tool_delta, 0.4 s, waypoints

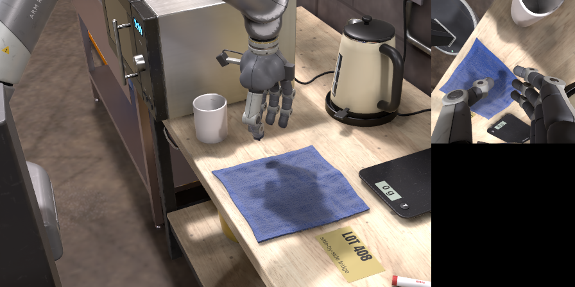R 68 716 1088, 1 100 1, 48 -1 88, 37, tips 0 -31 176, 30 29 178, 0 29 178, -30 29 178. Camera 1729, -3 58 82, 100 5 0

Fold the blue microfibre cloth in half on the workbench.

R452528527500499550501t500500500i500500499m500500499r500500499
